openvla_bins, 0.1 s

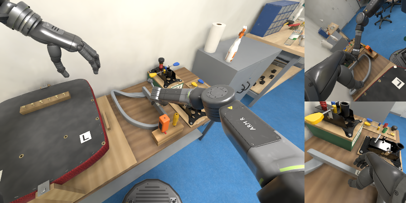R 30 6 840, -38 43 82, 81 -27 52, 52, tips 15 13 124, 21 81 125, 4 81 125, -12 81 122, -28 83 109. L -230 -96 383, 0 66 75, -96 20 -18, 74, tips 15 -2 124, 21 -91 125, 4 -92 125, -12 -93 122, -28 -94 108. Base. Head 0 48. Camera 718, 0 -66 -75

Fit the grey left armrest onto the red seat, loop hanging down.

128 130 131 128 128 128 139 128 128 128 128 128 128 128 128 128 128 128 128 128 128 128 128 128 128 128 128 128 198 128 128 128 128 128 128 128 128 128 128 128 128 128 128 128 128 128 128 128 128
